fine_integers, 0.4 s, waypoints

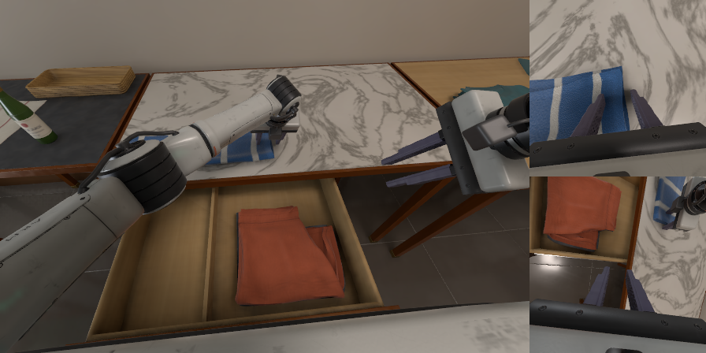R 377 -283 325, 41 18 -90, 91 1 42, 34. L 657 -63 176, 47 6 -88, 1 -100 -7, 54. Base. Head -5 52. Camera 145 -6 636, 61 -5 -79, -9 -100 0
37667,-28292,32542,19970,20977,6247,3422,65706,-6283,17582,-29826,99,-7458,5432,0,0,0,-885,9059

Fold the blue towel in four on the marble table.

37601,-28345,32523,19944,21001,6144,3422,65745,-6311,17404,-29838,84,-7448,4633,9,3,-3,-900,9059
